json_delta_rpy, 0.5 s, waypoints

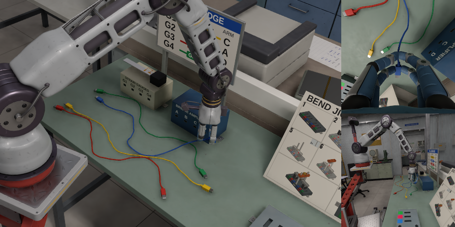R 610 -316 124, 0 0 -100, 93 37 0, 0, tips 19 -3 146, 18 6 147, -18 12 146, -18 -12 145. Base. Camera -463 -612 1141, 71 28 -64, 42 -91 6

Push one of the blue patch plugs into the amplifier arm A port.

{"arm": {"position": {"x": 22.4, "y": 109.6, "z": -0.7}, "rotation": {"roll": 0.1, "pitch": 0.3, "yaw": 30.5}, "thumb": {"thumb_x": -0.1, "thumb_y": 29.1, "thumb_z": -20.7}, "index": {"index_x": 0.0, "index_y": -41.5, "index_z": -32.2}, "middle": {"middle_x": 0.0, "middle_y": -41.2, "middle_z": -28.6}, "ring": {"ring_x": 0.0, "ring_y": 38.7, "ring_z": -26.3}}, "base": {"forward": 0.0, "left": -0.2, "turn_left": 0.0}}
